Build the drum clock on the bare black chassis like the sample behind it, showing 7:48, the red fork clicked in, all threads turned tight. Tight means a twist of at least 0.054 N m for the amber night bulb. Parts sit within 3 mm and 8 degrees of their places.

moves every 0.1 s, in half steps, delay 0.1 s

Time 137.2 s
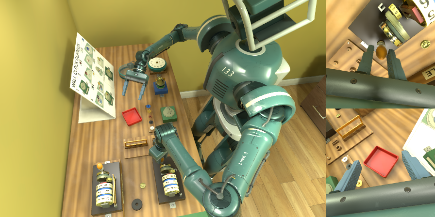C552 R465699424474558423405500532080e532667520 L503710344496600499429496429027e541635282

L490454507507468488540
L483462513510452480540
L480474517513438475540
L476482519515430473540
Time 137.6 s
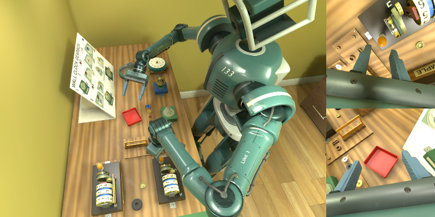C552 R465699424474558423405500532080e532667520 L501701346504600504446505416041e540632283

L475488521516428472540e488506509
Re503504500 L473492523517426470540e488506509
L472496521517424470540
L471498523516426472533
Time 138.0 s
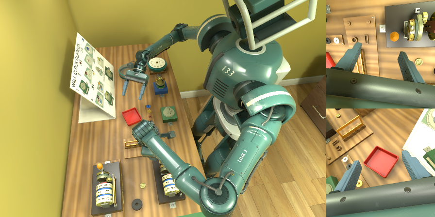C552 R465699424474558423405500532080e533667519 L495698351519595524505524403081e537634285

L471496523516426472500
L469500522517426470500
L466502522517424470500
L466506522517424470500e504510498
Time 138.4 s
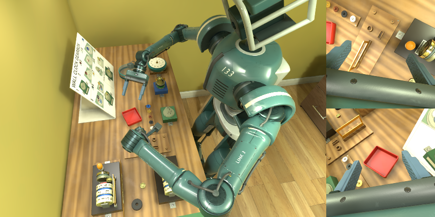C552 R465699424474558423405500532080e533667519 L490697355519588543552528419110e537637285

L466508522516426472500e509510494
L466510519516426472500
L463514520517426470500
L464520518516430472500
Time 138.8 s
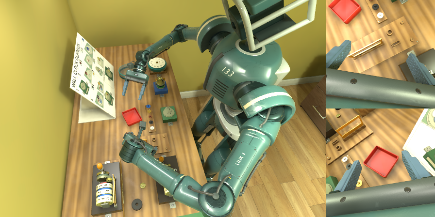C552 R465699424474558423405500532080e533667519 L482699360506578563593518469110e539641284

L466526519515434473500
L474530518511448478500
L481530516508462486500
L489524512503478492500
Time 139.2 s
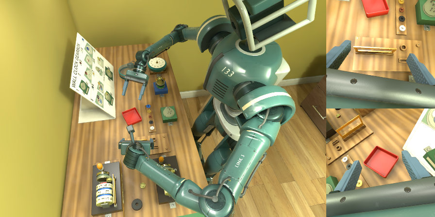C552 R465699424474558423405500532080e533667519 L476704363492572569600503508110e540644284

L494516508
L498508503
hold
hold
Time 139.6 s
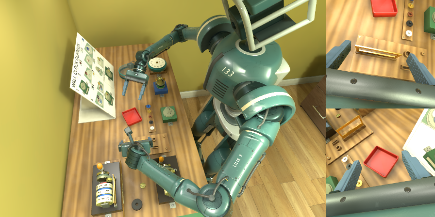C552 R465699424474558423405500532080e533667519 L474708365487571569598500518110e539645285

hold
L499504502
L498512503502498501500
L497522508
L497528508500498500500
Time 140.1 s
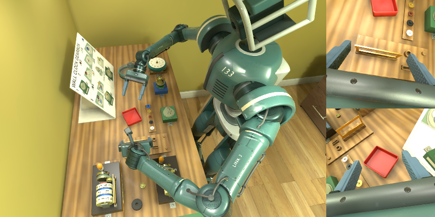C552 R465699424474558423405500532080e533667519 L474709365487571570598500518110e539646285

L498526506
L499518502
hold
L500502500
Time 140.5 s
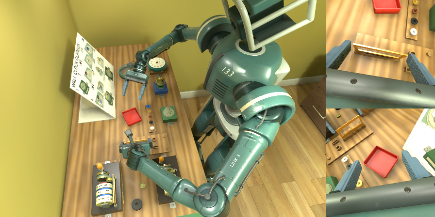C552 R465699424474558423405500532080e533667519 L473714366487571569598500519110e538649287

hold
L500500500500500500486
hold
hold
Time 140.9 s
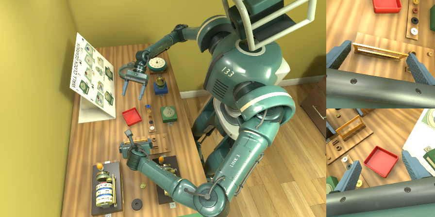C552 R465699424474558423405500532080e533667519 L473714366486571569598500519103e538649287

hold
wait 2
L500498500
L500496500
L500490500e500488497
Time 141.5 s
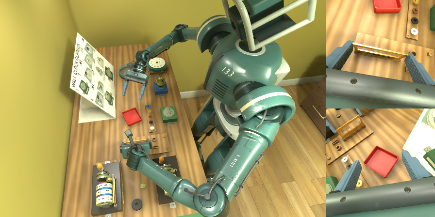C552 R465699424474558423405500532080e533667519 L473714366486571569598500519102e538649287

L501484498e501486496
L501474496500496500500e504480491
L500464490500490500500
L499446474500478500500
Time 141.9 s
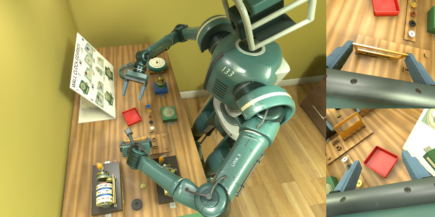C552 R465699424474558423405500532080e533668519 L473709365484571569597500522102e539645285

L502432460500466500500
L503422442498450499500
L501418434500440497500
L501422434501440498500
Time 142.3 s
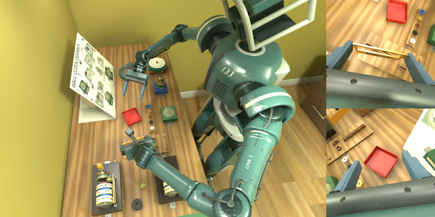C552 R465699424474558423405500532080e533667519 L474695356466571562588501548102e546636279

L503432442501448498500
L502452460501462498500
L499472474500476500500
L499488487500488500500
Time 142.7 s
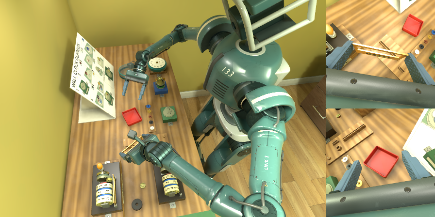C552 R465699424474558423405500532080e533667519 L474682345447570547566500575102e560626273

hold
hold
hold
B497499504
B490495515
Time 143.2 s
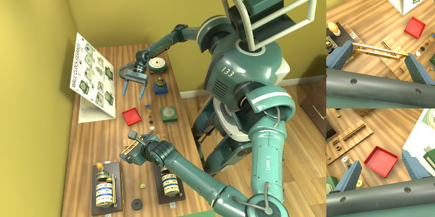C552 R465699424474558423405500532080e533667519 L474682344446570546565500576102e560625273

B481489530
B471483546
B463477559
L502498501 B457473568
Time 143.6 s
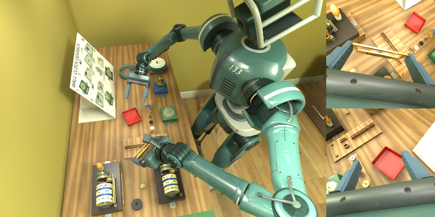C552 R471699419481558420403500523080e530667520 L488682340442571541557500582102e576625276

B455471573
B454471575
B457473571
B461476563
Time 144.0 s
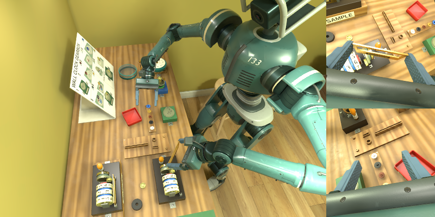C552 R486699410498558418400500502080e523667521 L520682337435570528539500592102e618626292

B468480552
B477486539
B487492522
hold
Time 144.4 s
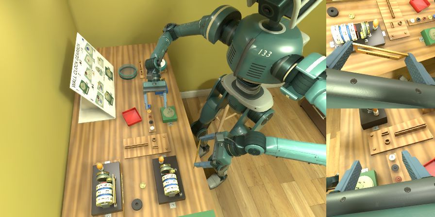C552 R497699406510557419401500488080e517667521 L540681339431570518526500597102e647626310

hold
hold
hold
hold
